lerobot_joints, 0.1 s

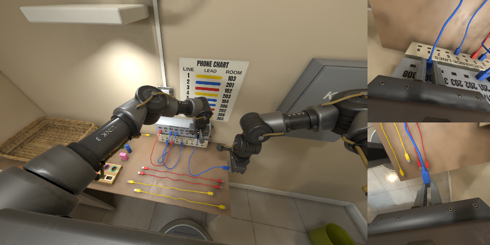R joints 93 27 -116 121 -67 -10 94, 417 -190 986, 0 0 -100, 100 -5 0, 10. L joints 86 -11 -119 56 -59 1 -22, 617 -22 953, 22 -2 -98, 5 100 0, 14. Torso joints 876. Base. Camera 131 9 1573, 69 9 -72, 12 -99 0
{"right_j1.pos": 92.8, "right_j2.pos": 26.5, "right_j3.pos": -115.9, "right_j4.pos": 120.7, "right_j5.pos": -67.0, "right_j6.pos": -10.2, "right_j7.pos": 94.5, "right_grip.pos": 9, "left_j1.pos": 86.5, "left_j2.pos": -10.8, "left_j3.pos": -118.8, "left_j4.pos": 56.1, "left_j5.pos": -59.2, "left_j6.pos": 0.7, "left_j7.pos": -21.7, "left_grip.pos": 12, "t1.pos": 875.8, "forward.pos": 0.0, "left.pos": 0.0, "turn_left.pos": 0.0}

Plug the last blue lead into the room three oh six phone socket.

{"right_j1.pos": 92.8, "right_j2.pos": 26.5, "right_j3.pos": -115.9, "right_j4.pos": 120.9, "right_j5.pos": -67.1, "right_j6.pos": -10.3, "right_j7.pos": 94.7, "right_grip.pos": 0, "left_j1.pos": 86.6, "left_j2.pos": -10.5, "left_j3.pos": -118.7, "left_j4.pos": 57.0, "left_j5.pos": -59.3, "left_j6.pos": 0.2, "left_j7.pos": -21.2, "left_grip.pos": 22, "t1.pos": 875.8, "forward.pos": -0.1, "left.pos": 0.0, "turn_left.pos": 0.0}
